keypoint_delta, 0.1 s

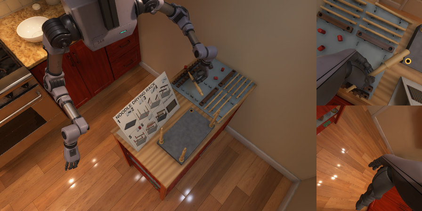R -507 1158 338, -61 79 7, 44 41 -80, 96, tips 15 -12 123, 26 105 124, 5 106 125, -16 106 122, -40 102 103. L 252 1080 826, -69 65 -32, -65 -75 -14, 10, tips 15 -35 124, 22 -59 126, 5 -60 125, -12 -42 56, -28 -39 51. Base. Camera 1204, 0 86 51, 100 0 0

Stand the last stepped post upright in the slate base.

R500500500 L502501497504492483487480484t503473488i499517493m500513494r500501500l500500501 B500500500
